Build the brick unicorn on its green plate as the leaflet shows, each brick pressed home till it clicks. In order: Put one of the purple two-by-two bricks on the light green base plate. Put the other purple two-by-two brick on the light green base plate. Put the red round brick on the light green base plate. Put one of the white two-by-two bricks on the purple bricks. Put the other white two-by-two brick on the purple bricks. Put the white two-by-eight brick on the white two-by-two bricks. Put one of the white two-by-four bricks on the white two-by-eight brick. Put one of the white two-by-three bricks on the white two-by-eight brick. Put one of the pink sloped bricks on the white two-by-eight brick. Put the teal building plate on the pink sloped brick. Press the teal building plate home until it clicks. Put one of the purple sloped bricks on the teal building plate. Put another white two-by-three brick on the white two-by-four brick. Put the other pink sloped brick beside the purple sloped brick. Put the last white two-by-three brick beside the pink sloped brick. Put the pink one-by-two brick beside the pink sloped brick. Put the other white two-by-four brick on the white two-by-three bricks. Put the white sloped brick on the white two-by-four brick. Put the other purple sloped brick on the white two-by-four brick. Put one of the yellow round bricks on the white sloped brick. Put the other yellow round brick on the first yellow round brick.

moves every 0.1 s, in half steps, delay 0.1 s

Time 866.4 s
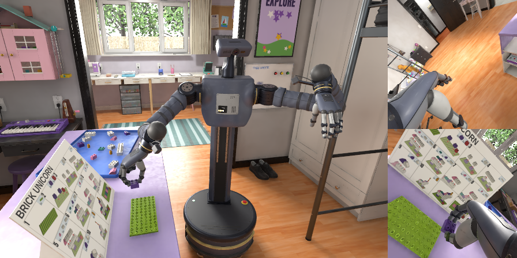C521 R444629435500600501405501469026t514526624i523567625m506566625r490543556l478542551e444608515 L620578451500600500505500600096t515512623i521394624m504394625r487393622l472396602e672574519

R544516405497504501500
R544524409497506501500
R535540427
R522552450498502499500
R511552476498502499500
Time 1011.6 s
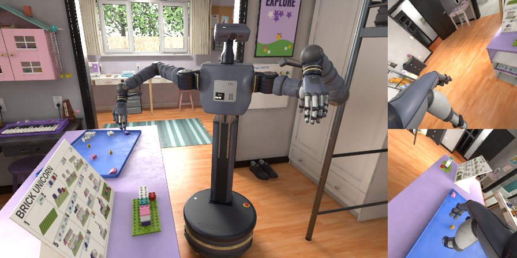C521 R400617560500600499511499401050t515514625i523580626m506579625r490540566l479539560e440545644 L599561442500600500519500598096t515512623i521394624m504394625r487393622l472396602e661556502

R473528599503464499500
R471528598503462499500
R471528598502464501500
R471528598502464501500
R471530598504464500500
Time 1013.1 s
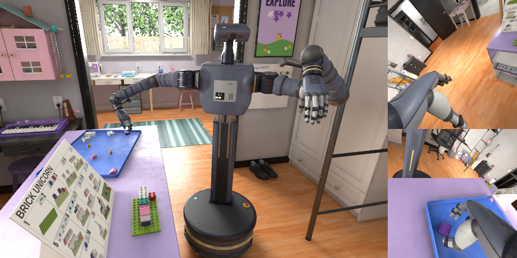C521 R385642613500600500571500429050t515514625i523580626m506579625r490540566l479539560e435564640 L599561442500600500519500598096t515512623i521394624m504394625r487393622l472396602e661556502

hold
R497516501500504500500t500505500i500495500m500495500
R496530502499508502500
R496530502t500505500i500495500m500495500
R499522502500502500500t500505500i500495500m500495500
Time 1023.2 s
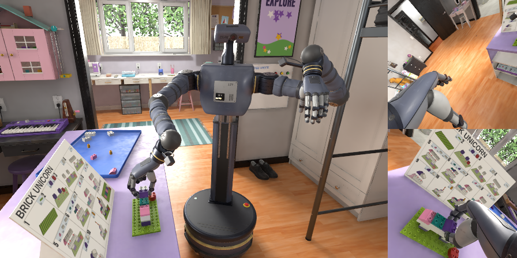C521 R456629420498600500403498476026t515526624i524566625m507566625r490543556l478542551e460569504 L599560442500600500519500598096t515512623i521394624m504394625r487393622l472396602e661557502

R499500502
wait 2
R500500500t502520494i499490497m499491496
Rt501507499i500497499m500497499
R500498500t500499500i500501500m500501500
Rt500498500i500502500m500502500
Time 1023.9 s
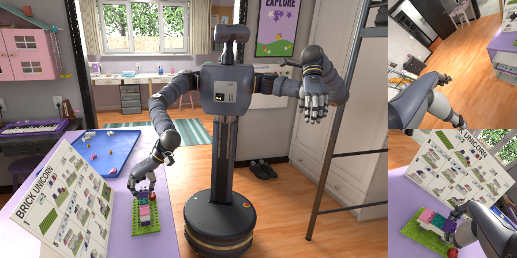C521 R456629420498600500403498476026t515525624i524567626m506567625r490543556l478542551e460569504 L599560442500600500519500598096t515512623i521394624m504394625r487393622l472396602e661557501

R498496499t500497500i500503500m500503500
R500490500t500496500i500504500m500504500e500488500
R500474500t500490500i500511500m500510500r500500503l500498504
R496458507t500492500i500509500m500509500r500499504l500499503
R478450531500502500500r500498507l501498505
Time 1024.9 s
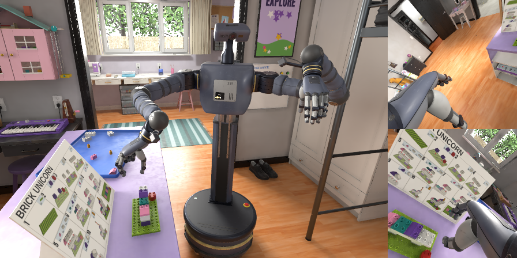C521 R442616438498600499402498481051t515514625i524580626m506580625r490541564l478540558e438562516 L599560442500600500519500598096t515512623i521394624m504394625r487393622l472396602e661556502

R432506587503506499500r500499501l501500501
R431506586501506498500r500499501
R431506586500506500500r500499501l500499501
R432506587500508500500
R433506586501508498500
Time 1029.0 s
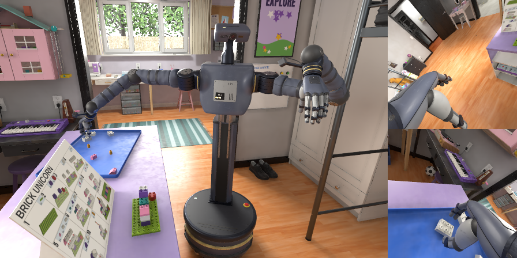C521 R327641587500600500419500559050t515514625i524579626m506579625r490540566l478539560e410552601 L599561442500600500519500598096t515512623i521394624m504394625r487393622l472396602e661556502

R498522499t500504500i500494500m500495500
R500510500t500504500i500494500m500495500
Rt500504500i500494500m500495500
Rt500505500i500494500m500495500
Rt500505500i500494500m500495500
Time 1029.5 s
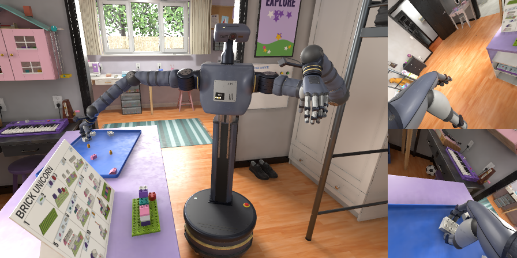C521 R327648587500600500419500559032t515522625i524569626m506570625r490540566l478539560e409554597 L599561442500600500519500598096t515512623i521394624m504394625r487393622l472396602e661556502

Rt500500499i500499500m500495500
Rt500508498i499496499m500497499
Rt502521495i498490497m499493497r500501498l501501498
Rt503532490i498485495m499488494r500500497
R500492500t503532488i498484494m499486493r500500497l501500497
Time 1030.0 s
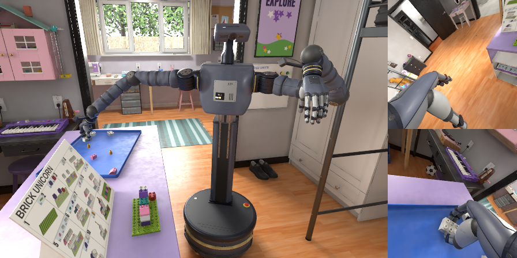C521 R327647587500600500419500559028t515523624i524566626m506566626r490540566l479539559e409554597 L599561442500600500519500598096t515512623i521394624m504394625r487393622l472396602e661556502

R500480500t503532489i498482494m500485494r500500497l501500497
R502466501r500500497
R502460501r500500497l500500498
R502466501t503532488r500500497l500500498
R500478500e504498519
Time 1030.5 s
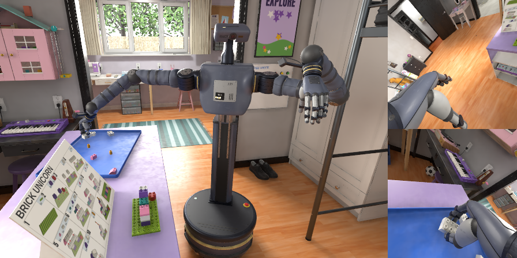C521 R327641587500600500419500559026t515525625i524565626m507566625r490540561l479539555e410551602 L599561442500600500519500598096t515512623i521394624m504394625r487393622l472396602e661556502

R498490499t504532488r500501497l500501498
hold
hold
R502500501r500501499l500501499
R503496499
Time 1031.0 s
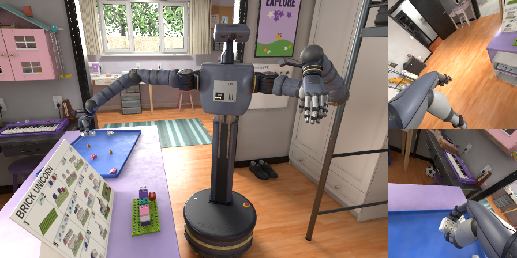C521 R327638586500600500419500559025t515525624i525565626m507566625r490541557l479540552e411551604 L599561442500600500519500598096t515512623i521394624m504394625r487393622l472396602e661556502

R509484489500498500500
R520474477500494500500r499501499l500501499
R539470454500490500500
R557472432500486500500
R565478420500482500500
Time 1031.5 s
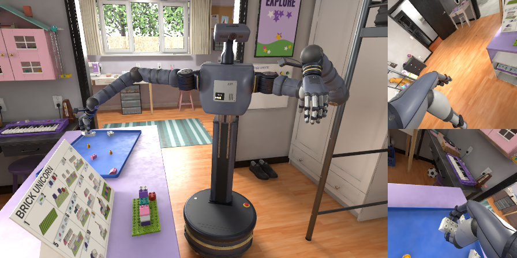C521 R330634583500600500418500557025t515525624i525565626m507566625r490542556l478542551e413549608 L599561442500600500519500598096t515512623i521394624m504394625r487393622l472396602e661556502

R566484419500480500500
R567488417500482500500
R569488418498482499500
R567488417499480497500t505532488r500501500
R567486417501480498500
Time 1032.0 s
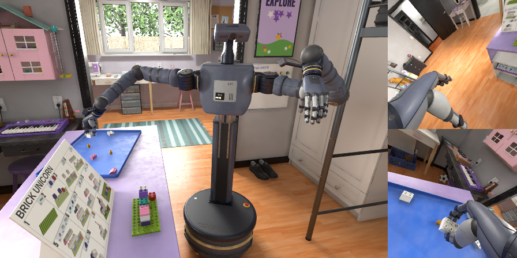C521 R350628558499600500408499540025t515525624i525565626m507566625r490542556l478542551e414547610 L599561442500600500519500598096t515512623i521394624m504394625r487393622l472396602e661556502

R568486415500482500500
R567488417500482500500
R568488420501482498500
R569488418501482498500
R567488417498484499500
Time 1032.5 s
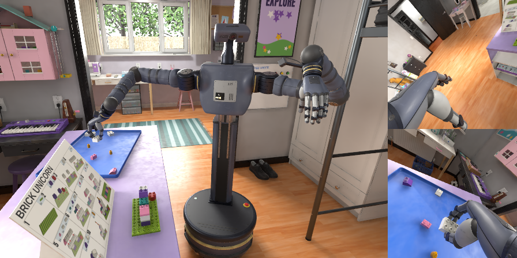C521 R367625537499600501403499525026t515525624i525565626m507566625r490543556l478542551e411549603 L599561442500600500519500598096t515512623i521394624m504394625r487393622l472396602e661556502

R567488417498484499500
R567488417500484500500
R569490418500486500500
R569490418500488500500
R567490417501488498500e496516421
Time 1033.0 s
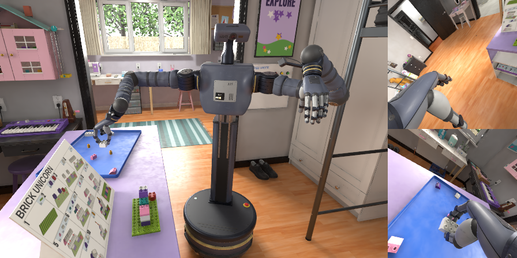C521 R388621512499600500400499508026t516525624i525565626m507566625r490543556l478542551e408554588 L599561442500600500519500598096t515512623i521394624m504394625r487393622l472396602e661556502

R567490417501488498500e502510416
R567488417500490500500
R569492418500492500500
R569492418500492500500
R569492418500492500500
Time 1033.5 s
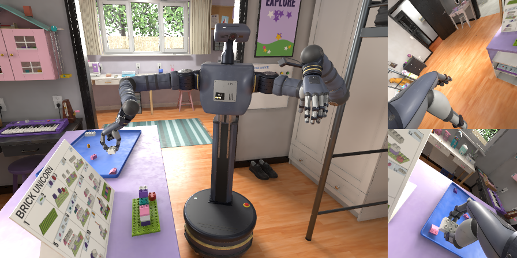C521 R407619488499600501400499498025t516525624i525565626m507566625r490543556l478542551e409558565 L599561442500600500519500598096t515512623i521394624m504394625r487393622l472396602e661556502

R567490417500492500500
R567490417500494500500e536504409
R569492418500494500500e543502411
R569492418499494502500e549500412
R567492417499494502500
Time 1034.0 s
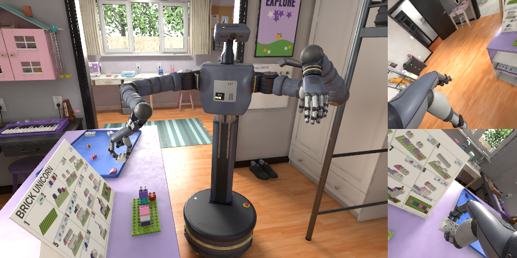C521 R425616465499600502400500491025t516525624i525565626m507566625r490543556l478542551e418561540 L599561442500600500519500598096t515512623i521394624m504394625r487393622l472396602e661556502

R569492418500494500500
R569492418498494499500
R569496418498494499500
R567504422500492500500
R554524435
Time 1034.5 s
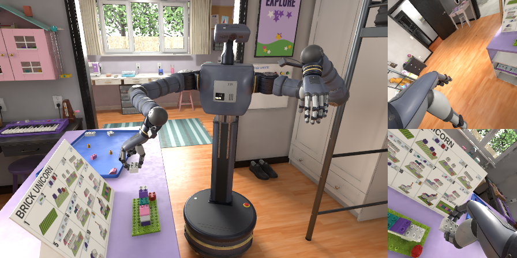C521 R444615442499600502401500486025t516525624i525565626m507566625r490543556l478542551e435562518 L599561442500600500519500598096t515512623i521394624m504394625r487393622l472396602e661557502

R538542451497496501500
R519544474e533514481
R503534495
R498522503
R499514502
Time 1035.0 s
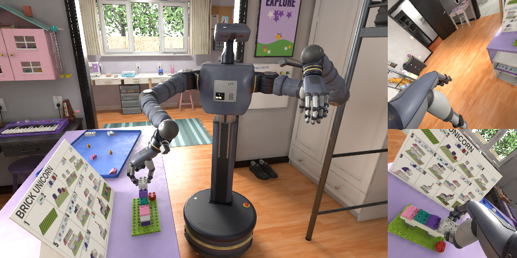C521 R453623430499600501402499483025t516525624i525565626m507566625r490543556l478542551e448565509 L599561442500600500519500598096t515512623i521394624m504394625r487393622l472396602e661556502

R500506500
R500504500t505532488m498484493
hold
hold
hold
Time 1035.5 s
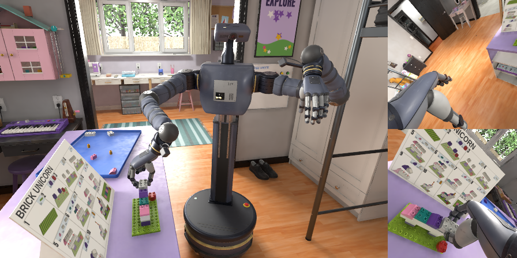C521 R453625431499600501402499483025t517525624i524565626m506565625r490543556l478542551e448566509 L599561442500600500519500598096t515512623i521394624m504394625r487393622l472396602e661556502

hold
R500502500498496499500m500486494
R498504499496492500500
R499506497
R499506497
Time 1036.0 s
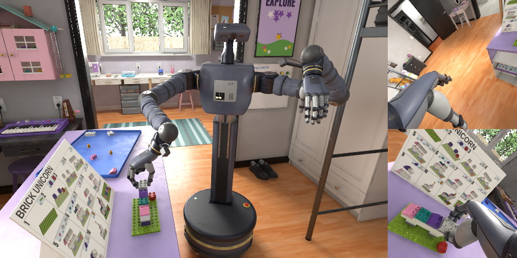C521 R453626430499600499402499480025t517525624i524565626m506565625r490543556l478542551e447567510 L599561442500600500519500598096t515512623i521394624m504394625r487393622l472396602e661556502

R500504496
Rt502532488
R501502498
R497502501
R499502502
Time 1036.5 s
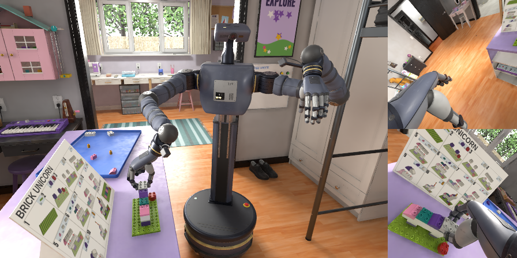C521 R453627430499600499402499479025t516525624i524565626m506565625r490543556l478542551e448567510 L599561442500600500519500598096t515512623i521394624m504394625r487393622l472396602e661556502

R501502503
R503502502
R504504500
R502504501
R498506499
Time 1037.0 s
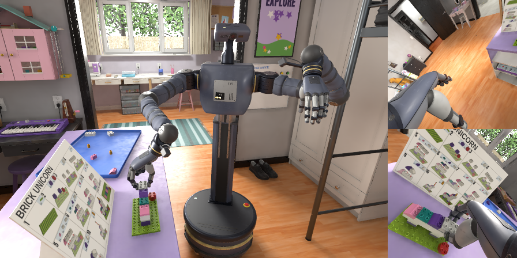C521 R453627430499600499402499479025t516525624i524565626m506566625r490543556l478542551e448567510 L599561442500600500519500598096t515512623i521394624m504394625r487393622l472396602e661556502

R497514501
R497522501
R497526501
R497530501
hold
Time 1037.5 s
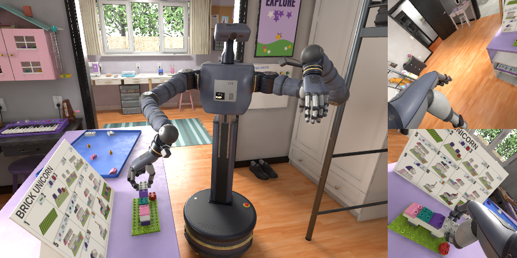C521 R453628430499600498402499479025t516525624i524565626m506565625r490543556l478542551e448568510 L600560443500600500519500598096t515512623i521394624m504394625r487393622l472396602e661556502

hold
R497512501
R497502501
R498500499
hold
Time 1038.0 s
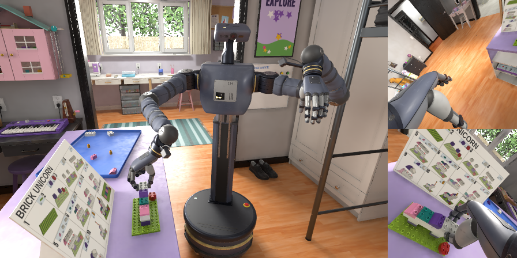C521 R453628430499600499402499479025t516525624i524565626m506565625r490543556l478542551e448568510 L599561442500600500519500598096t515512623i521394624m504394625r487393622l472396602e661556502

hold
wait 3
Rt501517496i498491498m500493498
R499500502t499500500i500499500m500499500
Rt500499500i500501500m500501500
R500500500t500498500i500503500m500503500
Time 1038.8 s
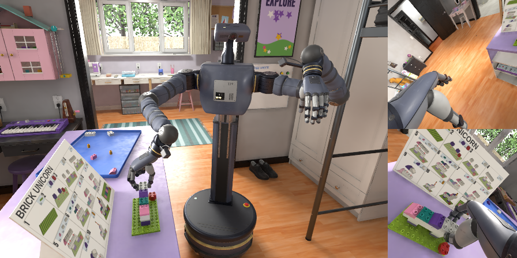C521 R453628430499600499402499479027t515523625i524565626m507566625r490543556l478542551e448568510 L599561442500600500519500598096t515512623i521394624m504394625r487393622l472396602e661556502

R500496500t500497500i500504500m500504500
R500492500t500494500i500509500m500508500r500499502l500499501
R500484500t500491500i500512500m500511500r500497503l501497503
R500474500t500494500r500499505l500499504
R500462500r500499504l500500505
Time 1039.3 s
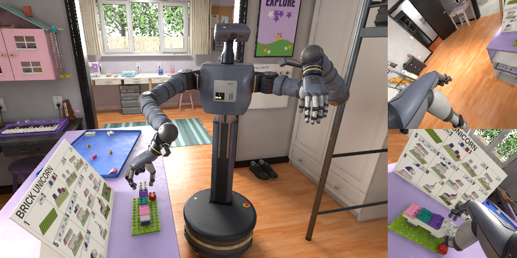C521 R453625430499600499402499479048t515515625i524578626m507577625r490541558l478540553e447567510 L599561442500600500519500598096t515512623i521394624m504394625r487393622l472396602e661556502

R500454500l501499505e493472500
R499458502t500501500r500500502
R499468502t500501500i499500500r500500502l501499503
R500484500r500500502
Rr500500502
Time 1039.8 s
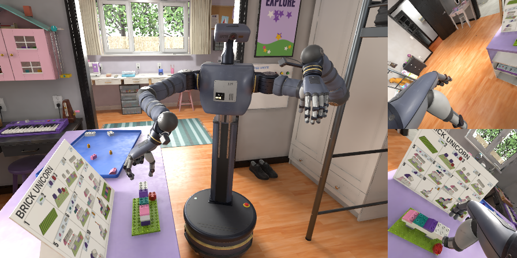C521 R453615430499600499402499479051t515514625i524580626m507580625r490541563l479539559e446562510 L599561442500600500519500598096t515512623i521394624m504394625r487393622l472396602e661556502

R500500500r500500502
Rr500500502
R500498500
R500490500e500490500 L500490500e500490500
R500474500e500474500 L500474500e500474500
R500460500e500462500 L499458502e498462499
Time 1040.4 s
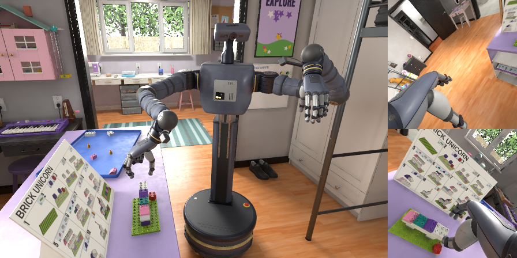C521 R453613430499600499402499479051t515514625i523580626m507580625r490540566l479539560e446560510 L599559442500600500519500598096t515512623i521394624m504394625r487393622l472396602e661556502

R499450502e499456502 L501450503e498456496
R499450502e499456502 L502452501e498456499
R500456500e500456500 L500456500e500456500
R501462498e500458500 L500460500e499460502
R501470498e502462501 L500470500e502464504
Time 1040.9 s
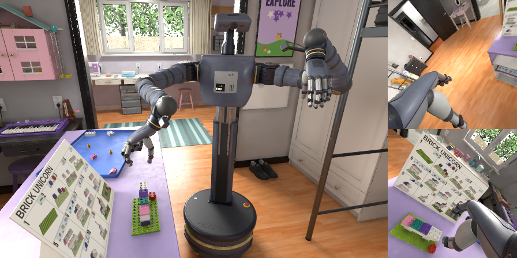C521 R453600430499600499402499479051t515514625i523580626m507580625r490540566l479539560e446549510 L599546442500600500519500598096t515512623i521394624m504394625r487393622l472396602e661544501

R500484500 L500486500e504478505
hold
hold
R500500500
hold
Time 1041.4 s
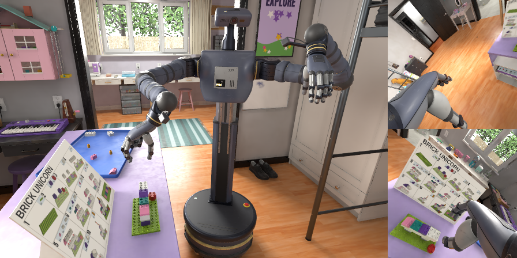C521 R453598430499600499402499479051t515514625i523580626m507580625r490540566l479539560e446544510 L599543442500600500519500598096t515512623i521394624m504394625r487393622l472396602e661539502

R499498502
R491494511500504500500
R480490523500508500500
R462506545501516498500
R445524564501526498500
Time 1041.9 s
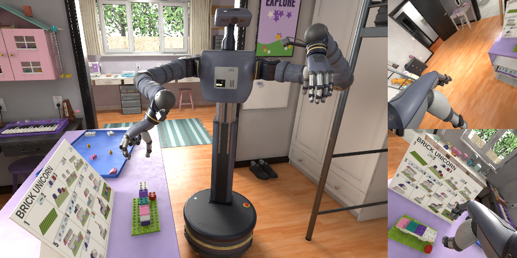C521 R451596432499600499402499482051t515514625i523580626m507580625r490540566l479539560e444543511 L599543442500600500519500598096t515512623i521394624m504394625r487393622l472396602e661539502

R437536573500530500500
R434540574500532500500
R439540570501534498500
R449536562501536498500e470510533
R453534555502538501500e478510527
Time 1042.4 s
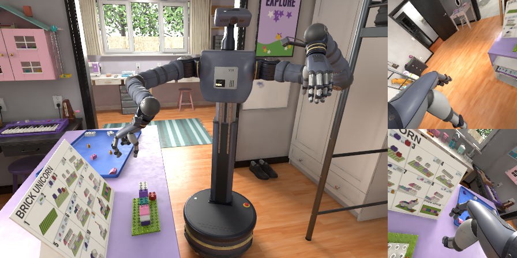C521 R433607453500600499401500514051t515514625i523580626m507580625r490540566l479539560e430549524 L599543442500600500519500598096t515512623i521394624m504394625r487393622l472396602e661539502

R457530549500538500500
R462528545501536498500
R463528543501536498500
R467526541502538501500
R469524537502538501500
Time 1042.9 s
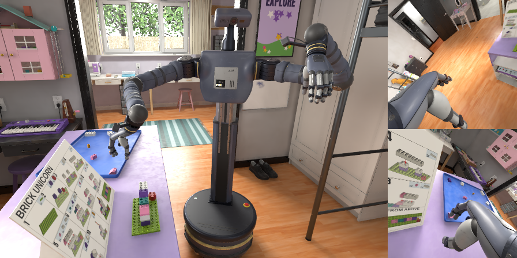C521 R422615467500600499412500548051t515514625i523580626m507580625r490540566l479539560e426553531 L599543442500600500519500598096t515512623i521394624m504394625r487393622l472396602e661539502

R470524533500536500500
R472522532500536500500 L500500500
R472522532500536500500
R472522532500538500500
R472524532500538500500e497506508
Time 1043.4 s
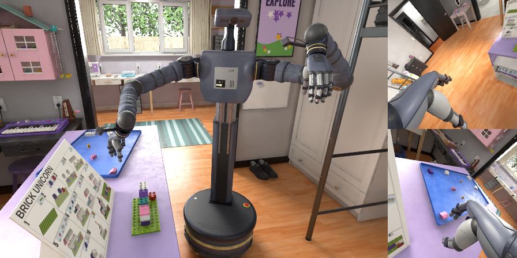C521 R414622476500600499435500576051t515514625i523580626m507580625r490540566l479539560e424557534 L599543442500600500519500598096t515512623i521394624m504394625r487393622l472396602e661539502

R473524530501536498500
R473524530501536498500
R475526532500536500500
R473530530500536500500
R473536530500536500500
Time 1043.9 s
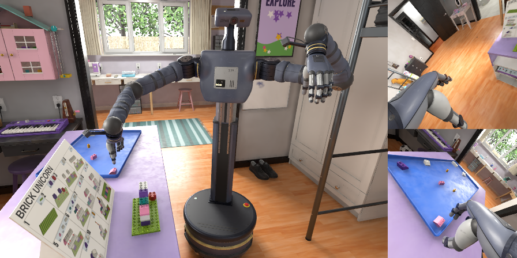C521 R407629485500600500466500594051t515514625i523580626m507580625r490540566l479539560e424560536 L599543442500600500519500598096t515512623i521394624m504394625r487393622l472396602e661539502

R478542527500532500500
R483544520500526500500
R490536512500514500500
R497528505
R500518500
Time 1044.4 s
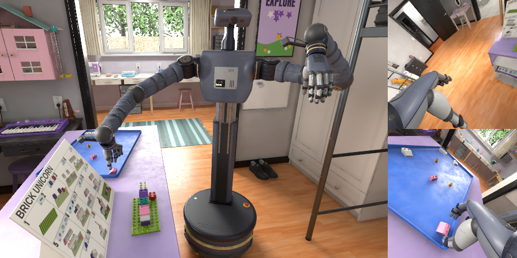C521 R402640490500600500488500599051t515514625i523580626m507580625r490540566l479539560e426565536 L599543442500600500519500598096t515512623i521394624m504394625r487393622l472396602e661539502

R500510500
R500504500
R500502500
hold
R500500500500502500500
hold
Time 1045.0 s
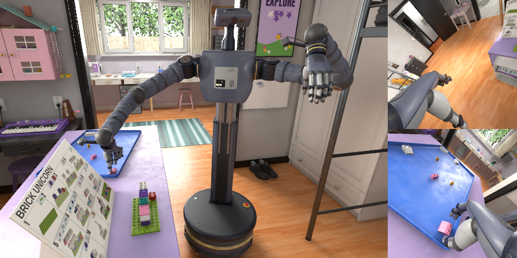C521 R402642490500600500488500599051t515514625i523580626m507580625r490540566l479539560e428566535 L599543442500600500519500598096t515512623i521394624m504394625r487393622l472396602e661539502

hold
R500504500t500503500i500496500m500496500
R502512501t500505500i500495500m500495500
R502516501t500505500i500494500m500495500
R500516500i500497499m500498499
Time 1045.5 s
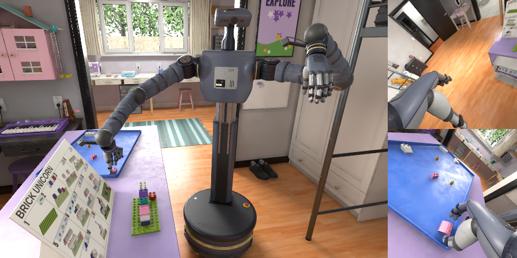C521 R402643490500600500489500599045t515516625i523577626m507576625r490540566l479539560e428567535 L599543442500600500519500598096t515512623i521394624m504394625r487393622l472396602e661539502

R500518500t500509499i500495499m500495499r500500498l500500498
R500518500t500501500i501500500m500499500r500499500l500500499
R500512500i500501500r500500501l500500501
R500508500r500500501l500500501
hold
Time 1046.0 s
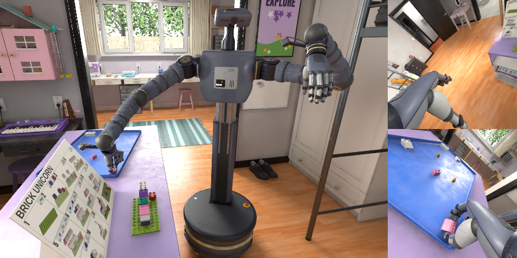C521 R402648490500600500489500599036t515521625i524573625m507573625r490540566l479539559e431569533 L599543442500600500519500598096t515512623i521394624m504394625r487393622l472396602e661539502

hold
hold
Rt500506500i500496500m500495500
hold
Rt500506500i500496500m500495500
Rt500501500i500496500m499500500
